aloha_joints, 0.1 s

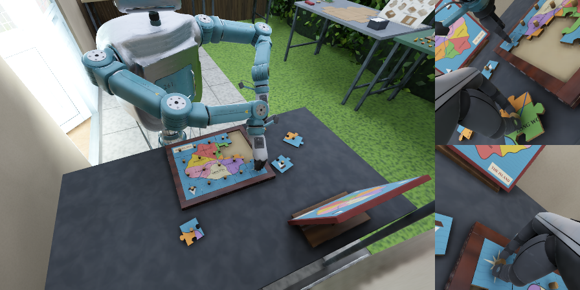R joints 85 -7 -92 53 43 -94 108, 604 -11 39, -1 -2 -100, 71 -71 1, 4, tips 15 32 125, 16 58 126, 7 44 68. L joints 79 63 -89 121 54 -47 32, 470 198 47, 0 0 -100, -80 60 0, 1, tips 15 -35 125, 16 -58 126, 6 -43 69. Torso joints 257. Base. Camera 796 -450 677, -45 49 -75, 74 67 -1
[1.375, 1.093, -1.548, 2.116, 0.937, -0.823, 0.559, 0.01, 0.015, -0.035, 0.125, 0.016, -0.058, 0.126, 0.006, -0.043, 0.069, 1.485, -0.130, -1.599, 0.931, 0.743, -1.645, 1.883, 0.04, 0.015, 0.032, 0.125, 0.016, 0.058, 0.126, 0.007, 0.044, 0.068, 0.257, 0.000, 0.000, 0.000]

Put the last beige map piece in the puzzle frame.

[1.407, 1.027, -1.508, 2.166, 0.910, -0.946, 0.682, 0.00, 0.015, -0.041, 0.123, 0.017, -0.052, 0.124, 0.006, -0.043, 0.069, 1.485, -0.130, -1.599, 0.930, 0.742, -1.644, 1.883, 0.08, 0.015, 0.029, 0.125, 0.016, 0.061, 0.126, 0.007, 0.044, 0.069, 0.257, 0.000, 0.000, 0.000]
